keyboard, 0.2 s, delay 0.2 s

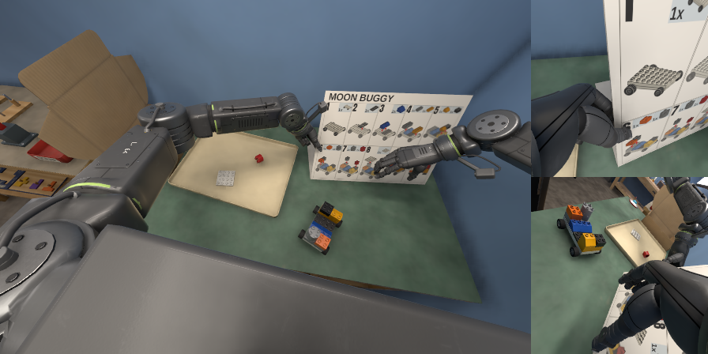R 375 443 269, 0 100 0, -99 0 12, 80, tips 13 -7 104, 18 85 106, 3 85 106, -11 86 102, -23 82 89. L 184 469 401, 60 67 -44, -8 -50 -86, 0, tips 13 -32 105, 20 -45 106, 5 -45 105, -9 -35 47, -18 -35 43. Camera 581, 0 86 52, 100 0 0

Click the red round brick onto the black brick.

L> z15 thumb 0 8 -1 index -1 -4 -3 middle 0 -7 0 ring 0 0 2 little 0 2 2
